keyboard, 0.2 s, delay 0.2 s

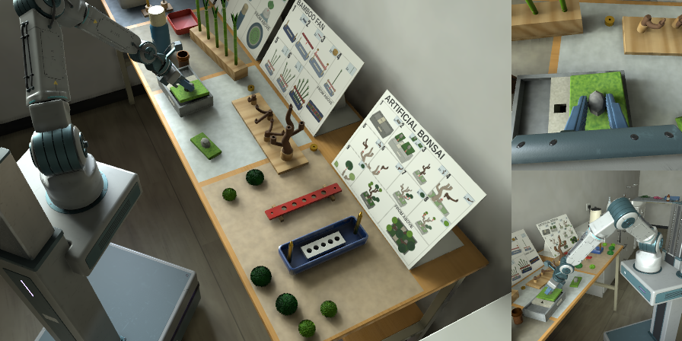R -229 1134 1322, 54 81 24, 50 -8 -86, 27. Base. Camera 1214, 1 77 64, 100 -1 0

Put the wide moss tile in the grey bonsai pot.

> f4 s2 i2 x10
